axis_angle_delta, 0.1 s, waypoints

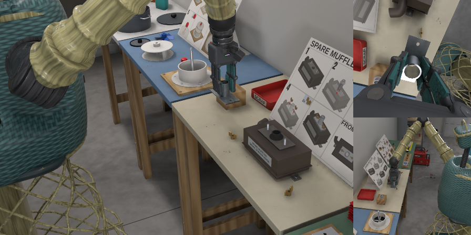R 620 -143 154, 1 -1 -100, -100 -1 -1, 31. Base. Camera 44 -1318 812, 28 82 -50, 93 -37 -7

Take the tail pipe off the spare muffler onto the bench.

position: -0.7 2.9 -3.2; rotation: 0.90 -0.02 -0.44 0.5; gripper: 0.0
base: -0.1 0.0 0.0
